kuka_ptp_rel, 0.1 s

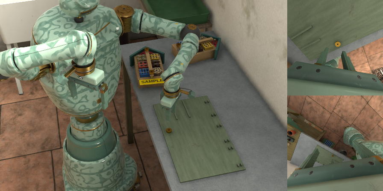R joints 147 42 -112 87 -104 135 -113, 441 -261 455, -1 0 -100, -96 -26 1, 110. L joints 88 34 -91 105 115 -105 121, 453 133 110, 0 1 -100, 29 -96 -1, 42. Torso joints 349. Base. Camera 1196 -760 1262, -53 52 -67, 71 70 -2

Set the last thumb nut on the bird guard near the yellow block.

L: PTP_REL {A1 -1.56, A2 -0.78, A3 -0.13, A4 -1.25, A5 -1.97, A6 1.19, A7 -0.83}
